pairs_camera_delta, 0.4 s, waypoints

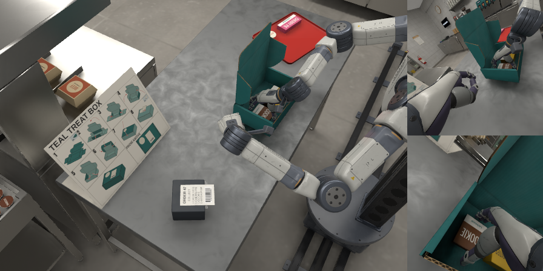R 245 -92 1482, -1 58 81, -82 -46 33, 96, tips 15 -11 123, 21 104 125, 4 105 126, -12 105 122, -28 103 102. L 116 -5 1250, 14 40 90, 18 89 -42, 0, tips 33 -78 94, 29 -110 121, 6 -40 64, -10 -37 59, -22 -38 54. Base. Camera 2010, 0 -58 -81

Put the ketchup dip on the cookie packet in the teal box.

R: position x=+6 y=-46 z=-63 thumb thumb_x=+0 thumb_y=-1 thumb_z=+0 index index_x=+0 index_y=+1 index_z=+0 middle middle_x=+0 middle_y=+0 middle_z=+0 ring ring_x=+0 ring_y=+0 ring_z=+0 little little_x=+0 little_y=-2 little_z=+1 | L: position x=+0 y=+0 z=+0 thumb thumb_x=+0 thumb_y=+0 thumb_z=+0 index index_x=+0 index_y=+0 index_z=+0 middle middle_x=+0 middle_y=+0 middle_z=+0 ring ring_x=+0 ring_y=+0 ring_z=+0 little little_x=+0 little_y=+0 little_z=+0
